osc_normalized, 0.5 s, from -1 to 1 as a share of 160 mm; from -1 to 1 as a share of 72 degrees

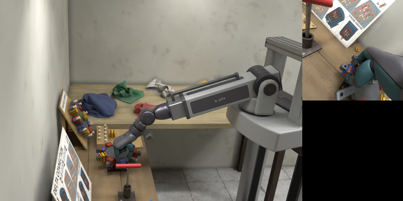R 630 -142 72, 0 0 -100, 100 -9 0, 8, tips 16 27 122, 16 68 123, 7 32 70, -8 28 64, -17 31 57. Base. Camera 1131 1182 986, -39 -83 -40, -91 40 7

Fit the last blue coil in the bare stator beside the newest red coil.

[-0.002, 0.007, 0.000, 0.000, 0.000, 0.000, 0.68, 0.000, -0.112, 0.021, -0.005, 0.116, 0.019, 0.000, 0.000, 0.000, 0.002, -0.001, 0.005, 0.001, -0.001, -0.010, 0.000, 0.000, 0.000]
